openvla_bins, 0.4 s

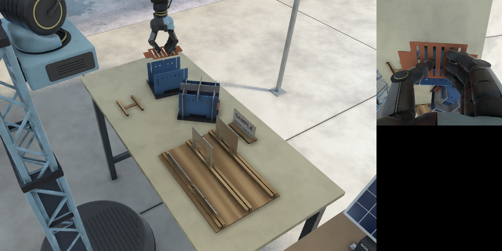R -127 -396 1761, 0 73 68, 93 -25 26, 28, tips 0 -26 176, 30 25 178, 0 25 178, -30 25 178. Camera 1940, 0 -74 -67

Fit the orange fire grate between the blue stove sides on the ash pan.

144 168 111 128 128 128 22 128 128 128 128 128 128 128 128 128 128 128 128
